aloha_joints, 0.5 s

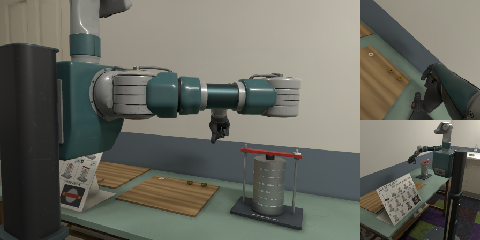R joints 90 54 -89 108 70 -62 43, 568 -134 223, -6 4 -100, 96 29 -5, 22, tips 17 21 106, 17 72 107, 6 44 74, -10 40 66, -22 39 59. Torso joints 716. Base. Camera -368 -553 416, 84 53 -10, 53 -85 2
[1.576, 0.945, -1.562, 1.878, 1.225, -1.084, 0.743, 0.22, 0.017, 0.021, 0.106, 0.017, 0.072, 0.107, 0.006, 0.044, 0.074, -0.010, 0.040, 0.066, -0.022, 0.039, 0.059, 0.716, 0.000, 0.000, 0.000]

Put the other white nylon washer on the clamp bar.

[1.496, 0.651, -1.617, 1.789, 1.042, -1.054, 0.929, 0.23, 0.017, 0.022, 0.106, 0.017, 0.072, 0.107, 0.006, 0.044, 0.074, -0.010, 0.040, 0.066, -0.021, 0.039, 0.059, 0.714, 0.000, 0.000, 0.000]
